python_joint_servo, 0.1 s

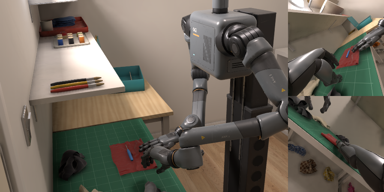R joints -17 18 -61 84 -80 -51 106, 332 -5 744, 40 0 -92, 92 1 40, 28, tips 58 103 74, 33 142 96, 6 153 101, -22 144 97. L joints -15 50 -15 112 105 -39 -74, 424 196 854, 23 -41 -88, -44 76 -47, 30, tips 17 -24 124, 26 -70 125, 6 -70 124, -15 -70 121. Torso joints 757. Base. Camera 732 1206 1581, -25 -89 -38, -95 29 -6
right.servo_j([-0.292, 0.318, -1.062, 1.465, -1.404, -0.897, 1.850])
right.gripper.move(0.028)
right.move_thumb(0.058, 0.103, 0.074)
right.move_index(0.033, 0.142, 0.096)
right.move_middle(0.006, 0.153, 0.101)
right.move_ring(-0.022, 0.144, 0.097)
left.servo_j([-0.258, 0.874, -0.262, 1.950, 1.830, -0.682, -1.295])
left.gripper.move(0.030)
left.move_thumb(0.017, -0.024, 0.124)
left.move_index(0.026, -0.070, 0.125)
left.move_middle(0.006, -0.070, 0.124)
left.move_ring(-0.015, -0.070, 0.121)
torso.move(0.757)
base.move(0.000, 0.000, 0.000)

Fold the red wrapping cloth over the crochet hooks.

right.servo_j([-0.301, 0.320, -1.059, 1.488, -1.392, -0.896, 1.826])
right.gripper.move(0.027)
right.move_middle(0.006, 0.150, 0.105)
left.move_thumb(0.017, -0.025, 0.124)
left.move_index(0.025, -0.070, 0.125)
left.move_middle(0.006, -0.069, 0.125)
left.move_ring(-0.014, -0.070, 0.121)
